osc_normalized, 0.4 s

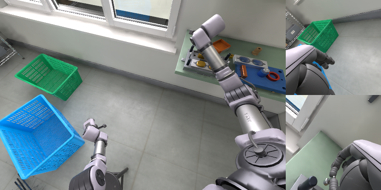R 493 -697 888, 0 -13 -99, 53 -84 11, 0, tips 15 36 108, 21 51 109, 5 45 63, -12 42 56, -28 40 51. L 618 80 479, 0 0 -100, -100 0 0, 96, tips 15 12 123, 26 -105 124, 5 -106 125, -16 -106 122, -40 -102 103. Base. Camera 212 -41 1384, 39 -31 -87, -62 -78 0

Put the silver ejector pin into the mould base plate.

[0.229, 0.170, -0.002, 0.005, 0.000, 0.073, 1.00, 0.000, 0.000, 0.000, 0.000, 0.000, 0.000, 0.000, 0.000, 0.000, 0.000, 0.000, 0.000, 0.000, 0.000, 0.000, 0.000, 0.000, 0.000, 0.000, 0.000, 0.000, -1.00, 0.000, 0.000, 0.000, 0.000, 0.000, 0.000, 0.000, 0.000, 0.000, 0.000, 0.000, 0.000, 0.000, 0.000, 0.000, -0.026, -0.014, -0.076]
